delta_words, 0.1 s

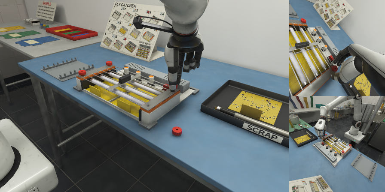R 102 291 593, 0 100 -2, 23 2 97, 35, tips 21 38 176, 34 94 178, 9 95 178, -14 57 94, -30 56 85. Base. Camera 380, 1 50 86, 100 -1 0

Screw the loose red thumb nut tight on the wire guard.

R down 1 ccw 21 tipleft 1 open 1t500500500m500500500r500500499l500500500 B500500500
